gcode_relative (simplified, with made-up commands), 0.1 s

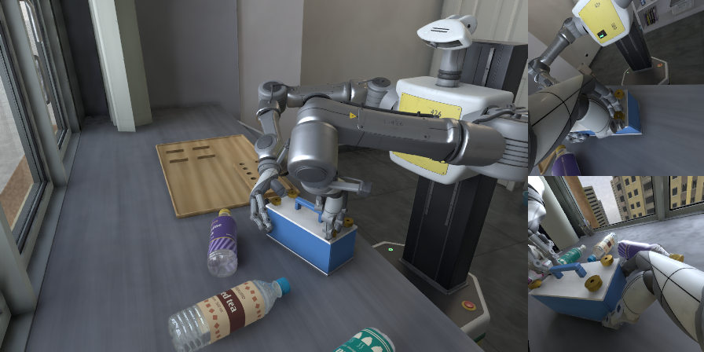R 673 62 40, -16 80 -58, 98 20 0, 85, tips 10 0 134, 26 105 137, 8 98 136, -11 46 60. L 665 233 108, 0 -1 -100, 81 59 -1, 14, tips 16 -36 134, 26 -66 136, 7 -66 135, -12 -46 60. Base. Camera 1076 702 521, -43 -79 -43, -88 48 0

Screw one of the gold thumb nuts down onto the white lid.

T1 G91 G1 X0.0 Y0.0 Z0.0 A0.0 B0.0 C0.0 S69.8
T2 G91 G1 X0.3 Y-0.1 Z3.2 A0.0 B0.0 C0.0 S14.3
T2 M100 (thumb) 0.0 4.6 1.0
T2 M100 (index) 0.5 -2.5 0.5
T2 M100 (middle) 0.0 -2.5 0.5
